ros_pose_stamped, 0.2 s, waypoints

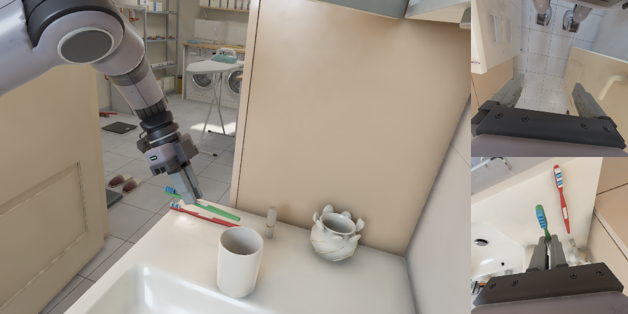R 412 -503 83, -2 -50 -86, 99 -14 6, 11. L 340 -35 339, 0 0 -100, 0 100 0, 94. Camera -85 -742 427, 87 27 -41, 34 -94 10
right_pose: {position: {x: 0.4124, y: -0.5027, z: 0.0833}, orientation: {x: 0.735, y: 0.626, z: -0.175, w: 0.194}}
right_gripper: {position: 0.0108}
left_pose: {position: {x: 0.3397, y: -0.0345, z: 0.3390}, orientation: {x: 0.001, y: -1.000, z: 0.000, w: 0.000}}
left_gripper: {position: 0.0940}

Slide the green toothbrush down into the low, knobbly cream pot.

right_pose: {position: {x: 0.4101, y: -0.5418, z: 0.1357}, orientation: {x: 0.858, y: 0.398, z: -0.118, w: 0.301}}
right_gripper: {position: 0.0000}
left_pose: {position: {x: 0.3397, y: -0.0346, z: 0.3389}, orientation: {x: 0.001, y: -1.000, z: 0.000, w: 0.000}}
